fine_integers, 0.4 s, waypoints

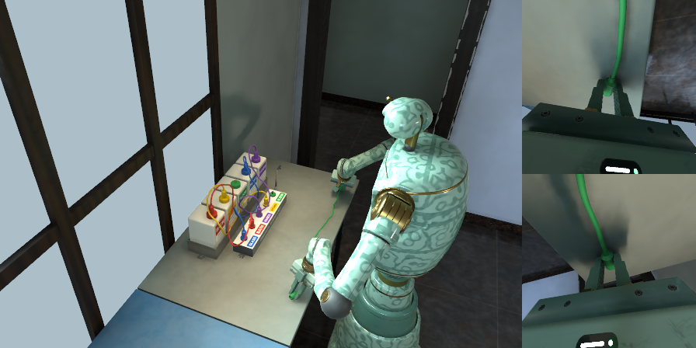R 337 -424 18, 15 -44 -89, 99 8 12, 19. L 322 287 17, 27 36 -89, -90 42 -11, 19. Base. Camera 24 1351 1346, 31 -75 -58, -92 -39 1
33669,-42423,1760,18578,19609,-3132,1877,32175,28740,1732,-14754,22508,2166,1864,0,0,0

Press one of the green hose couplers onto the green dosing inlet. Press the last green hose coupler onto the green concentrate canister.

33922,-41926,3210,18626,19675,-3130,0,32539,28215,3446,-14764,22503,2130,67,-12,5,-5
